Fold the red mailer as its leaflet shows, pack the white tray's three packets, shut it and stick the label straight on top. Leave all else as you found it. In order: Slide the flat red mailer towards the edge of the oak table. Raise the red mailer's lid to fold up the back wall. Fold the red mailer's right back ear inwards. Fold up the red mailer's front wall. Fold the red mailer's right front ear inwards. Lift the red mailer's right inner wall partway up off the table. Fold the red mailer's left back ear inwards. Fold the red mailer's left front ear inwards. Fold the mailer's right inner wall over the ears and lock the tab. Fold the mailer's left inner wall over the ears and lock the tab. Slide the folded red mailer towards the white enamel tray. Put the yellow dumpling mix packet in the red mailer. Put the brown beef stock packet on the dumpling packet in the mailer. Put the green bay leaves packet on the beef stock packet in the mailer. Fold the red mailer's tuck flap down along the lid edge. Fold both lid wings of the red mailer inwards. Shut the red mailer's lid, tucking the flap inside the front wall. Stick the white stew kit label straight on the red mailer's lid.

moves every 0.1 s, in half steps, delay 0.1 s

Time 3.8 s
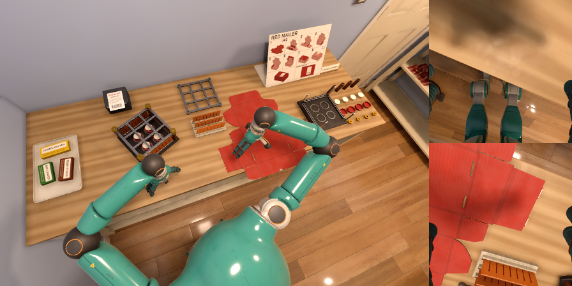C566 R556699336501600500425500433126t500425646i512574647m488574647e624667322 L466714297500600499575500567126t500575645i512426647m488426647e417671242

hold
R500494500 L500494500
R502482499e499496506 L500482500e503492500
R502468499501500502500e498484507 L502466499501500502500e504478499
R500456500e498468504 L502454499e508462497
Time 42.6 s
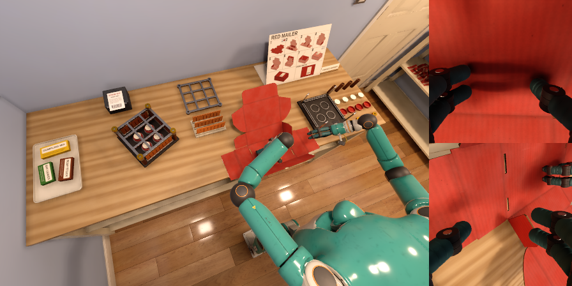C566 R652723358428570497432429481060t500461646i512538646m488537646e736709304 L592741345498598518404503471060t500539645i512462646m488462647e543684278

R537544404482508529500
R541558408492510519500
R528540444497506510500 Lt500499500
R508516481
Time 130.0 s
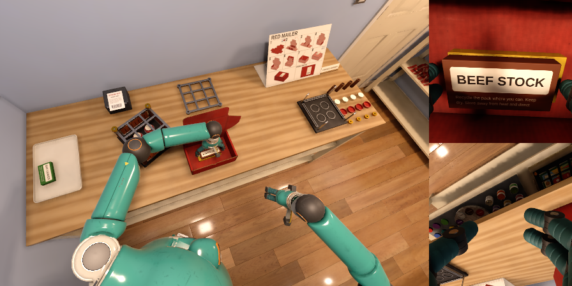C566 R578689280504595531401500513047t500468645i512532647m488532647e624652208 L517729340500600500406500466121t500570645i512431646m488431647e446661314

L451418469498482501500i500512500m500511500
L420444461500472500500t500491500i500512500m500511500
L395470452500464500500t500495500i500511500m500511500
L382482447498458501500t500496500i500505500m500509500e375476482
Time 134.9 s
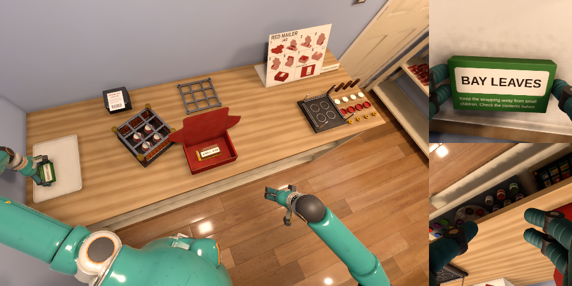C566 R578689280504595531401500513047t500468645i512532647m488532647e624652208 L324741311500600500543500410100t500560645i512443646m488443647e363638264

Lt500489501i500510501m500510501
hold
L500476500t500490500
L504444499i500508500m500508500
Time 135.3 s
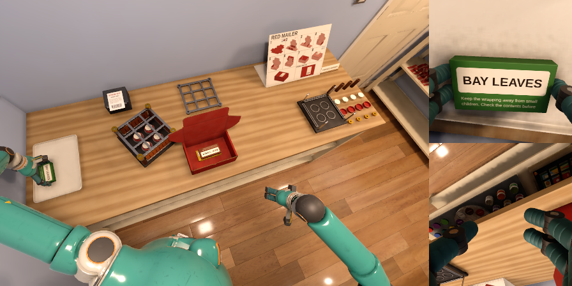C566 R578689280504595531401500513047t500468645i512532647m488532647e624652208 L324740311500600500543500410094t500558646i512446647m488446647e363637263

L512414496
L519398495
L532394496500502500500
L548400496500506500500e498470438
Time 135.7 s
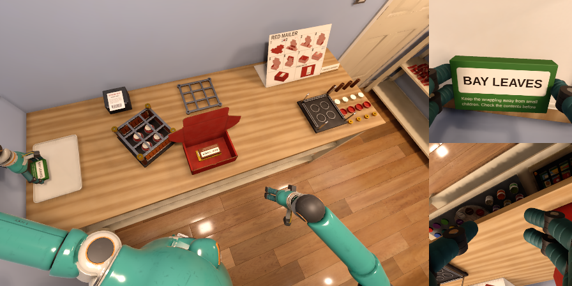C566 R578689280504595531401500513047t500468645i512532647m488532647e624652208 L328721311500600501543501410094t500558645i512447647m488447647e362629250

L577428499499512498500e502476446
L608464503499520498500e504480462
L626488507498526501500e505486476
L630496509500528500500
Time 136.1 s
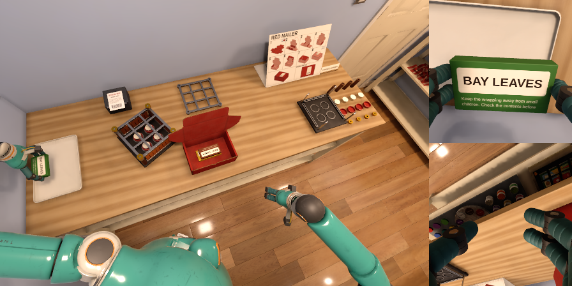C566 R578689280504595531401500513047t500468645i512532647m488532647e624652208 L343708310500600500534500406094t500558645i512447647m488447647e362625241

L632500508499530498500
L632502508499530498500
L632502508499528498500
L632500508499528498500
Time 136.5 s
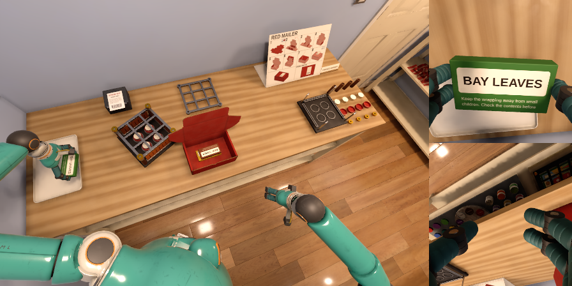C566 R578689280504595531401500513047t500468645i512532647m488532647e624652208 L372707312499600500512500401094t500558645i512447647m488447647e363624241

L632500508499528498500
L632500508500528497500
L632500508500528497500
L632500508499528498500
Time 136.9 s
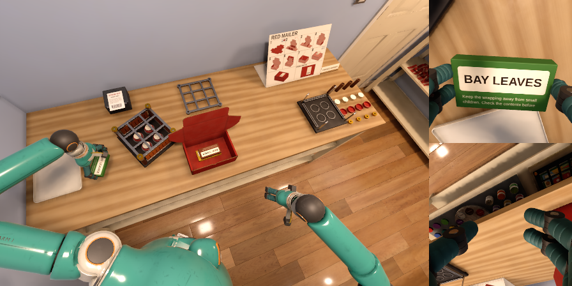C566 R578689280504595531401500513047t500468645i512532647m488532647e624652208 L405707313500600500488500401094t500558645i512447647m488447647e364628256

L632500508499528498500
L630500509500528500500
L630500509500528500500e549540611
L632500508499528498500
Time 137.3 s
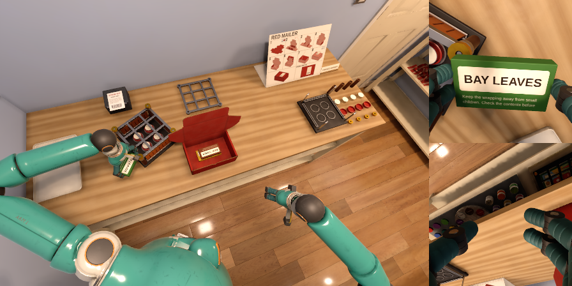C566 R578689280504595531401500513047t500468645i512532647m488532647e624652208 L434707314499600500467500406094t500558645i512447647m488447647e372638280

L631502513500530497500
L629508520500532500500
L626510530500534500500
L625514538502538499500e611528573
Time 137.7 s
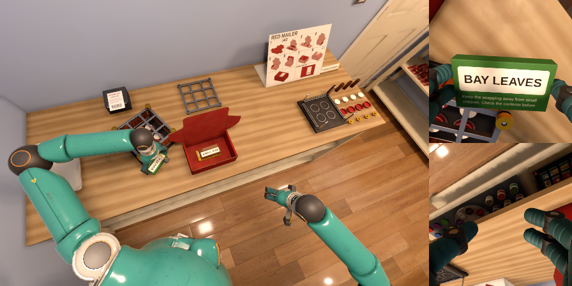C566 R578689280504595531401500513047t500468645i512532647m488532647e623652208 L463708318499600500445499416094t500558645i512447647m488447647e393646302

L622518545502540499500
L619520550500542500500
L617524554499542498500
L617522557500542497500
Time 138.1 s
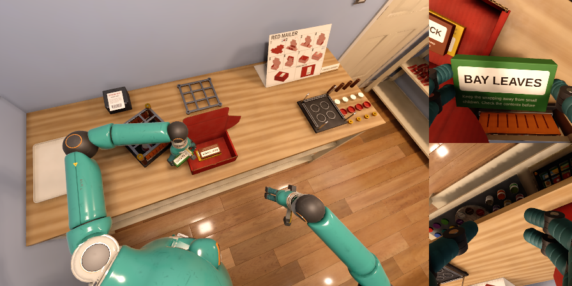C566 R578689280504595531401500513047t500468645i512532647m488532647e623652208 L487711326499600500425499434094t500558645i512447647m488447647e413651311

L615522555502542499500
L614522554502542499500
L580516539502530499500
L531506517
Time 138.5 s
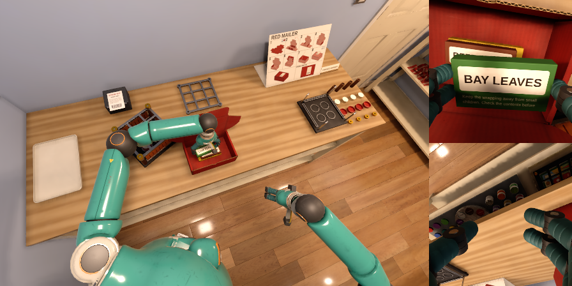C566 R578689280504595531401500513047t500468645i512532647m488532647e623652208 L515717339500600499407499464094t500558645i512447647m488447647e446657314

L504500505
L496500501502500499500
L498502501
L500520503
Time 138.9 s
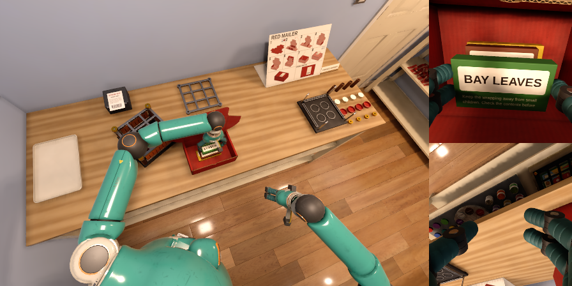C566 R578689280504595531401500513047t500468645i512532647m488532647e623652207 L517717340500600500406500466094t500558645i512447647m488447647e446657314

L500544503e498516501
L498556504
L498552504
L498540501
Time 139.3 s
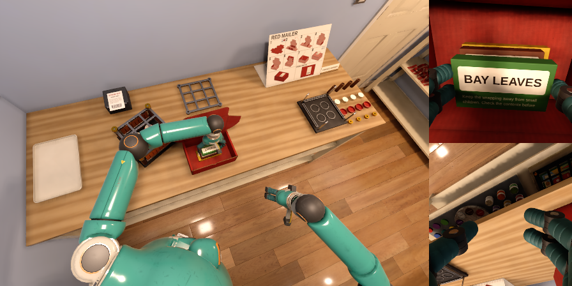C566 R578689280504595530401500513047t500468645i512532647m488532647e624652208 L517725340500600500406500466094t500558645i512447647m488447647e446660314

L500530500i500507500m500507500
L500518500t500496500i500503500m500503500
Lt500501500i500499500m500499500
Lt500502500i500498500m500498500
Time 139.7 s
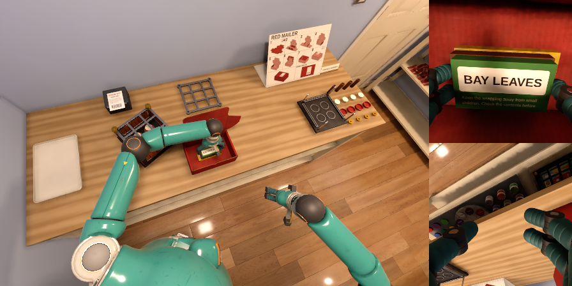C566 R578689280504595531401500513047t500468645i512532647m488532647e624652208 L516732341500600500406500466095t500559645i512446646m488446646e447664314

Lt500503500i500497500m500497500
Lt500503500i500496500m500496500
L500500500t500506500i500492500m500492500
Lt500504500
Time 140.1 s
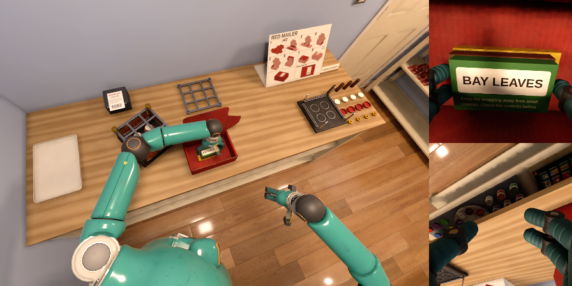C566 R578689280504595531401500513047t500468645i512532647m488532647e624652208 L516732341500600500406500466103t500562645i512442647m488442647e447664314

Lt500501500
hold
hold
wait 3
L502456496
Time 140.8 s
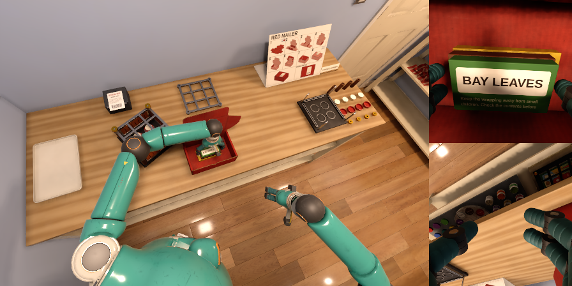C566 R578689280504595531401500513047t500468645i512532647m488532647e624652208 L516732341500600500406500466111t500565645i512437647m488437647e447664314

L500414490502502499500t500493500i500504500m500504500
L479404483506516498500t500485500i500512500m500512500
L450420478510534500500t500487500i500512500m500512500e431448502
L426438479514548499500i500512500m500512500e405454497
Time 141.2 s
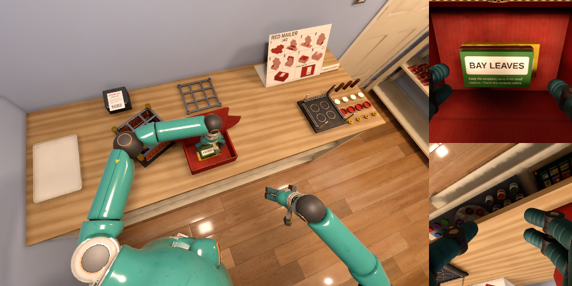C566 R578689280504595531401500513047t500468645i512532647m488532647e624652208 L513716338501600503403502474093t500555645i512444647m488444647e442657314

L412454477518556497500t500497500i500512500m500512500
L408466475520560497500t500497500i500512500m500512500
L408464475520562497500t500495500i500512500m500512500
L408462475519560498500t500492500i500512500m500512500
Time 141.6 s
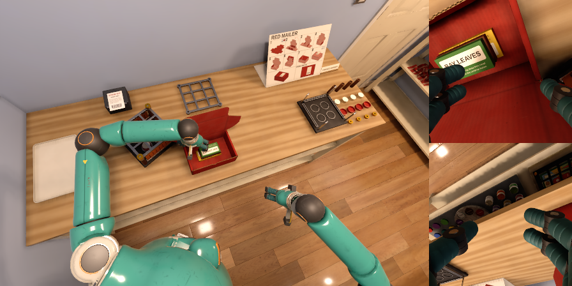C566 R578689280504595531401500513047t500468645i512532647m488532647e624652208 L494705334508598516402505518074t500549645i512458647m488458647e418649312

L407464473519560498500t500491500i500505500m500505500
L406464476519562498500t500491500i500505500m500505500
L413466478519556498500t500493500i500501500m500501500
L446478486512534499500t500498500i500504500m500504500
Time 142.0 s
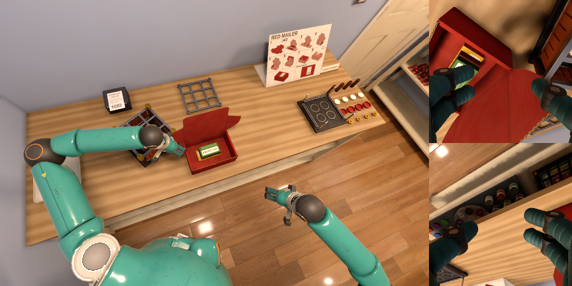C566 R578689280504595531401500513047t500468645i512532647m488532647e624652207 L474697329520595525420501560055t500539645i512466647m488467647e391643300

L482492496503512500500t500497500i500502500m500502500
L501500502t500495500
hold
Li500503499m500503499
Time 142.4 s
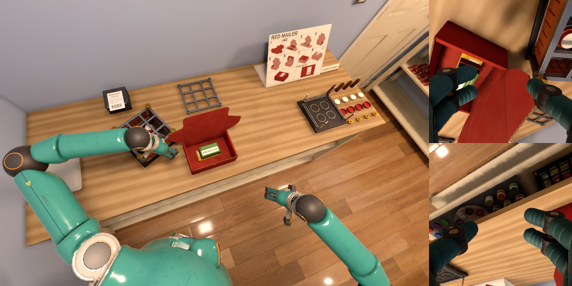C566 R578689280504595531401500513047t500468645i512532647m488532647e624652208 L470695328523594525427500568048t500534645i512468647m488468647e383641293

Li500502500m500502500 B500498503
Li500500501m500499500 B500494507
Li500499500m500499500 B500490512
Li500499500m500499500 B500487517
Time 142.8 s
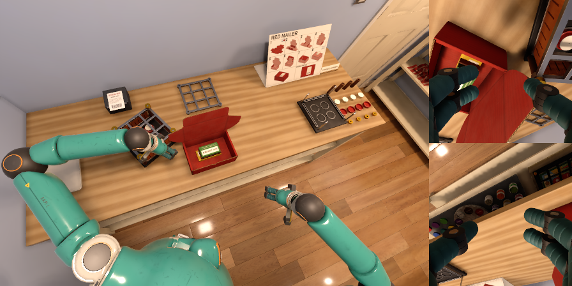C566 R578689280504595531401500512047t500468645i512532647m488532647e624652208 L469695327523594526426500567046t500533645i512469647m488470646e383641291

B501483522
B501480526
B501477530
B501474534
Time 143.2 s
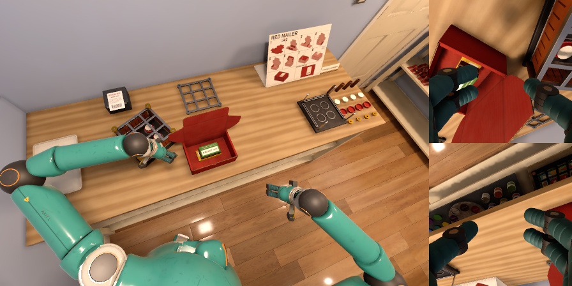C566 R580689284502595531400500504047t500468645i512532647m488532647e631652215 L468695323521594527421500561046t500533645i512469647m488469646e385641282

B501471537
B501468540
B501466543
B502465545
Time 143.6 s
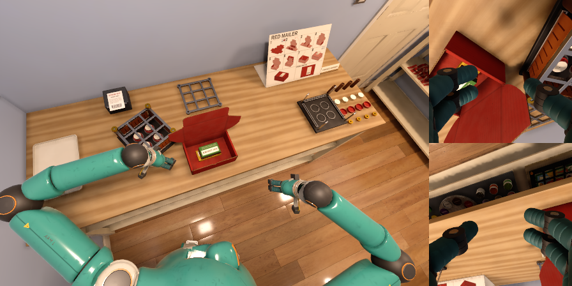C566 R583689291497595531400500491047t500468645i512532647m488532647e643652231 L466695314517594530413500550046t500533645i512469647m488469646e390641261

B502464547
B502463548
B502463548
B502462548
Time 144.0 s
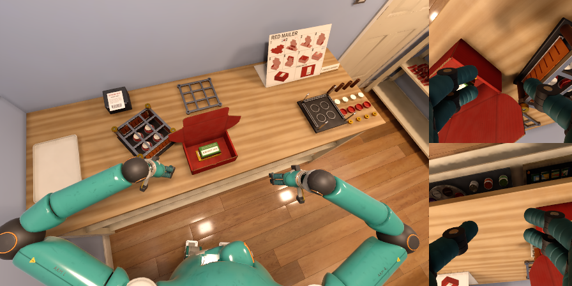C566 R585689299493595530403500476047t500468645i512532647m488532647e653652248 L466695304512594532407500537046t500533645i512469647m488469646e398641241

B502463548
B502464547
B502465545
B502466544
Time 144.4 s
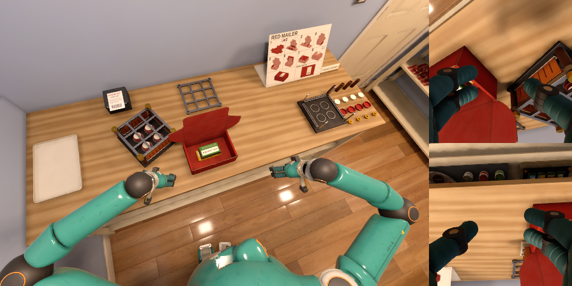C566 R586689307489595529407500463047t500468645i512532647m488532647e660652267 L467695295508594533403500523046t500533645i512469647m488469646e409641222

B501468541
B501470538
B501473535
B501476531
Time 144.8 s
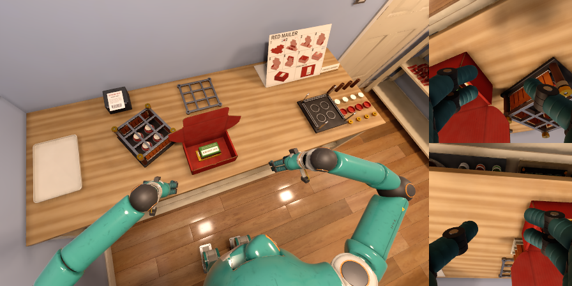C566 R585689314485595527412500452047t500468645i512532647m488532647e664652283 L469695288503594534401500511046t500533645i512469647m488469646e420641209

B501479527
B500482523
B500486518
B500490513
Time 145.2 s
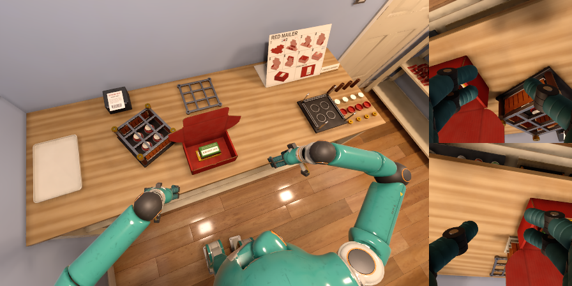C566 R585689317483595526416500446047t500468645i512532647m488532647e666652291 L471695284501594534400500504046t500533645i512469647m488469646e426641202

B500494508
hold
hold
hold
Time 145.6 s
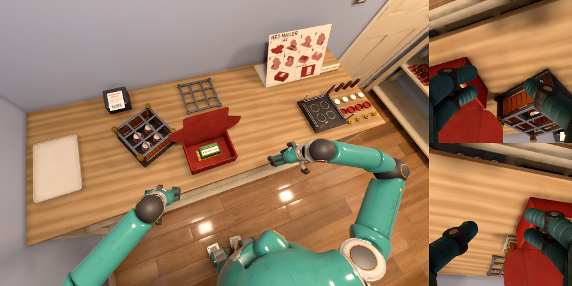C566 R584689319483595526417500444047t500468645i512532647m488532647e666652294 L471695283501594534400500502046t500533645i512469647m488469646e429641199

L526506518497478487500t500493500i500505500m500505500
R499498506497502502500t500504500i500496500m500496500 L554514534495454476500t500490500
R490492536480516510500t500504499i500496499m500496499 L563518543494446472500t500495500i500505500m500505500
R479482564463530518500t500515496i500488497m500488497 L562516541494446472500t500495500i500505500m500505500
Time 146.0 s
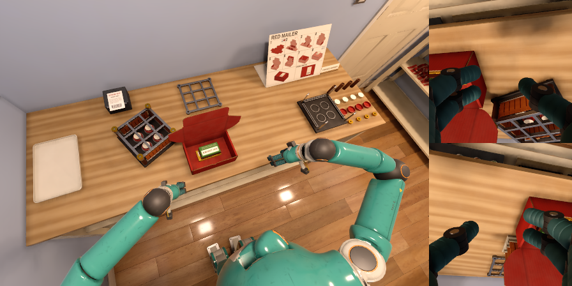C566 R583688321481596521414494449041t500471645i512529647m488529647e665652295 L480697288505595532404513475034t500525645i512474647m488474646e431644211

R473478576457536523500t500503500i500497500m500497500 L560516539494446472500i500505500m500505500
R473478576455538524500t500511497i500491498m500491498 L560516539495446471500t500499500i500501500m500501500
R474480575455538524500t500494502i500503501m500503501 L562516538495446471500t500495499i500503499m500503499
R475480577455538524500i500503501m500503501 L562518538494446472500t500498500i500501500m500501500e524516555
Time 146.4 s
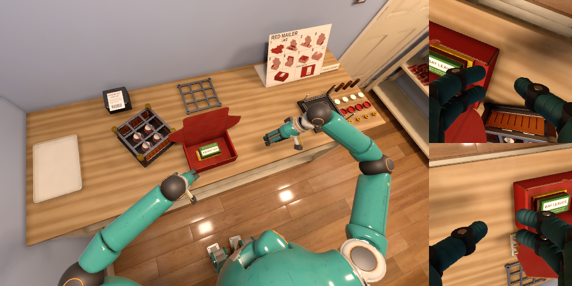C566 R578684335469595498408469477025t500480643i512522645m488522645e657655300 L492700296511595531423528443028t500523645i512477647m488477646e434648221

R475480577455540524500 L560518539494446472500t500495498i500504499m500504499
R473482573457540523500t500497501 L560516539495444471500t500502501i500501501m500501501
R467484568457538523500 L560516539495444471500
R460484563458538524500 L560516539495446471500t500503501
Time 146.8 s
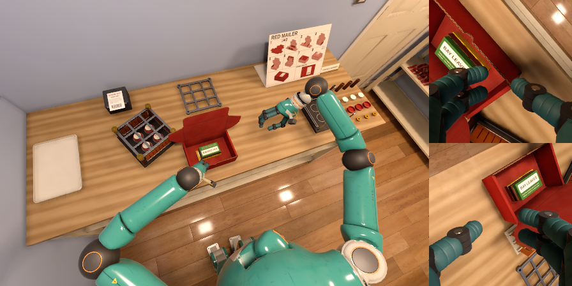C566 R571679351449583479414452518036t500473645i512526646m488526646e643656305 L506704304518593532460537416024t500520645i512479646m488479646e440652233

R451488555458542524500 L562516538495446471500
R444492548459544526500 L562518538494446472500
R434494538461546528500 L562522541494446472500
R426494531461546528500 L563530543495448474500e540530540
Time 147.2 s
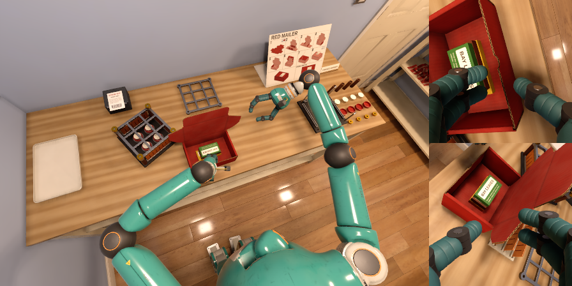C566 R559676362427563474436450558037t500472646i512526646m488526646e626655308 L520708313523590536506536407026t500522646i512479647m488479647e447658243

R421496528459544526500 L552548541497462480500e540534535
R423498521459540526500 L538558536499480488500
R451502512474524515500 L520542523499492496500
R485498507492508506500
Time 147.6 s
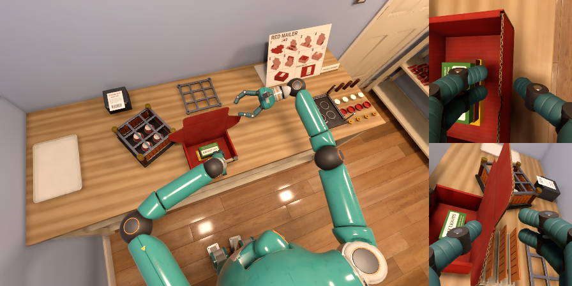C566 R542676368411542484467463587037t500472646i512526646m488526646e621663308 L531719321526589539532530410026t500522646i512479647m488479647e456666251

hold
R502502499
hold
hold
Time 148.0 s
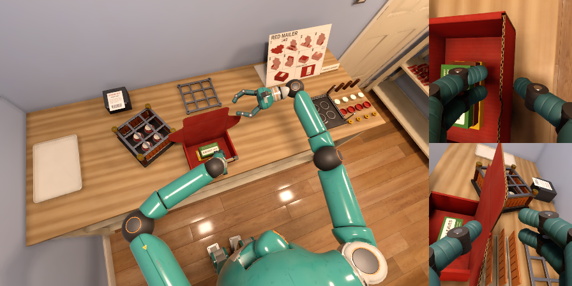C566 R541675368410540485469463588037t500472646i512526646m488526646e620664308 L531719322525588539532531410026t500522646i512479647m488479647e457667252

hold
R500502500
hold
hold
hold
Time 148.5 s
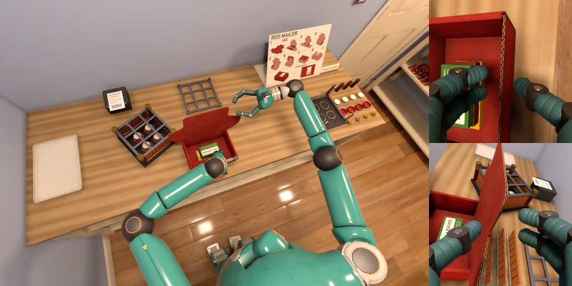C566 R541675368410540485469463588037t500472646i512526646m488526646e620664308 L531719322525588539532531410026t500522646i512479647m488479647e457667252

R479510496 L509524508t500499500i500502500m500501500
R457520490 L517546515t500492498i500507498m500507498
R449526489 L516550518t500497500i500504500m500504500
R452522489 L512538516502498499500t500496500i500505500m500505500
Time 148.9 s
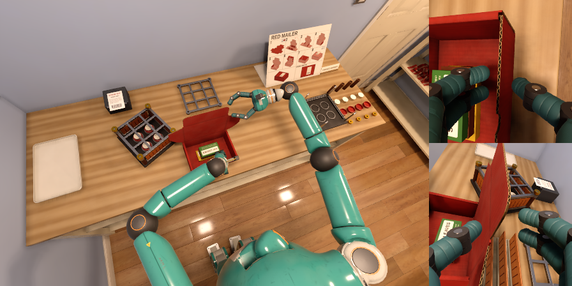C566 R534679367410540485469463588037t500472646i512526646m488526646e616666308 L534726325525588539532531410017t500518645i512483646m488483646e460672254

R470514493502500499500 L507522510t500497501i500504501m500504501
R490504497504498499500t500504500i500496500m500496500 Lt500496500i500505500m500505500
R500498500525488503500t500507498i500495499m500495499 Lt500496500i500506500m500505500
R500500500546478508500t500503500i500498500m500498500e500494500 Lt500495500i500506500m500506500
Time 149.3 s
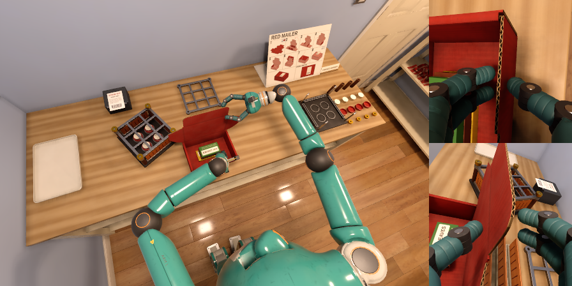C566 R530680366410541485467460585033t500474646i512524646m488524646e614666308 L535729326526588540533531411010t500515645i512487647m488487647e462674254

R498498501556474510500t500507498i500495499m500495499 Li500506500m500505500
R500498500558474511500t500514495i500489497m500489497 Lt500501500i500506500m500506500
R500498497554476512500t500502500i500498500m500498500 Lt500495498i500505498m500504498
R504502495548478511500t500494502i500504501m500504501 Lt500482491i500514493m500513494
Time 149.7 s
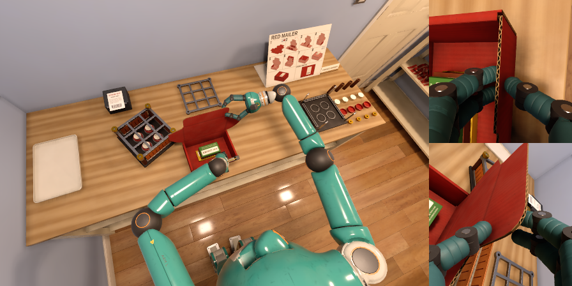C566 R530680365410540484458424550018t500483643i512519645m488516645e614667308 L535729326526588540533531411002t500513645i512493647m488494647e462674254

R504502489548486514500t500492503i500504502 Lt500470482i500522487m500520488
R505504484551494517500t500494502m500504501 Lt500469479i500525484m500522486
R509506483553498520500t500496501 Lt500470480i500527484m500523487
R507506482553500520500e561558481
